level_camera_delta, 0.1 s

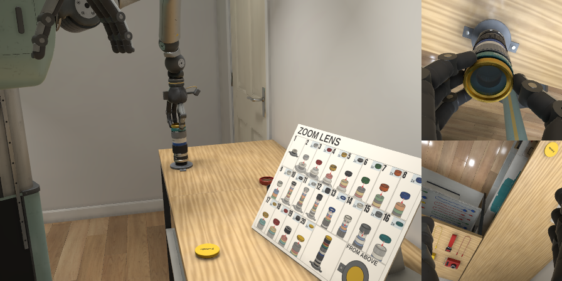R -215 15 752, 0 100 0, 77 0 64, 126, tips 0 -75 145, 23 74 147, 0 74 147, -23 74 147. L -138 341 1651, 0 100 1, 39 1 -92, 47, tips 0 30 144, 23 -24 146, 0 -35 147, -23 -28 146. Base. Camera 1363, -1 24 97, 100 5 0

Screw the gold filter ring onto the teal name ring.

R500500500 L501497501500500500485t500480494i500506499m500516497r500510498 B500500500
